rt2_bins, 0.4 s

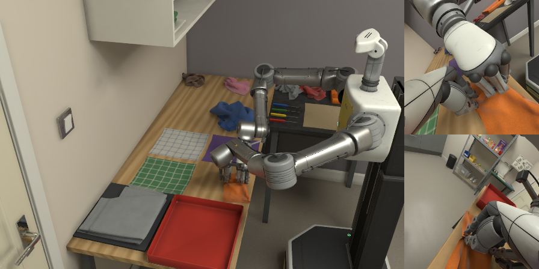R 523 119 43, 0 2 -100, 0 100 2, 0, tips 16 37 133, 25 51 135, 6 51 135, -11 52 131. L 606 119 42, 0 -2 -100, 0 100 -2, 0, tips 17 -40 134, 25 -54 136, 7 -54 135, -11 -52 131. Base. Camera 493 1594 1195, 13 -84 -53, -99 -15 0

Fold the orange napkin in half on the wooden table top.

0 136 131 159 128 128 128 255 128 128 129 128 128 128 128 128 128 128 128 128 136 131 159 128 128 128 255 128 128 128 128 128 128 128 128 128 128 128 128 128 128 128
